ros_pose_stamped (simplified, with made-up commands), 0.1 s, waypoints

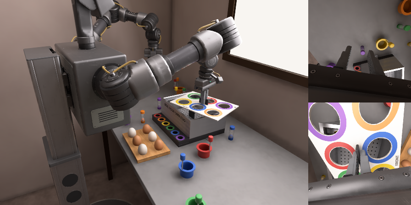R 548 -122 987, 0 -1 -100, -97 -24 0, 6. L 530 330 1046, 1 1 -100, 82 -58 0, 40. Base. Camera -162 -864 1459, 45 78 -43, 86 -51 -2
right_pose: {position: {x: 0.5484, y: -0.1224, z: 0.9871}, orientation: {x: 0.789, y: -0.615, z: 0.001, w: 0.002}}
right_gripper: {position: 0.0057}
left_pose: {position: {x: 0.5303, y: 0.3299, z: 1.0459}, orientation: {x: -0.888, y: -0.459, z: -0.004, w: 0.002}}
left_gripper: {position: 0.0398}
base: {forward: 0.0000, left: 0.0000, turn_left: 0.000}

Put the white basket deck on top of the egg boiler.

right_pose: {position: {x: 0.5547, y: -0.0345, z: 0.9814}, orientation: {x: 0.687, y: -0.727, z: 0.001, w: 0.002}}
right_gripper: {position: 0.0000}
left_pose: {position: {x: 0.5295, y: 0.3299, z: 1.0458}, orientation: {x: -0.887, y: -0.462, z: 0.001, w: 0.003}}
base: {forward: -0.0001, left: 0.0000, turn_left: 0.001}
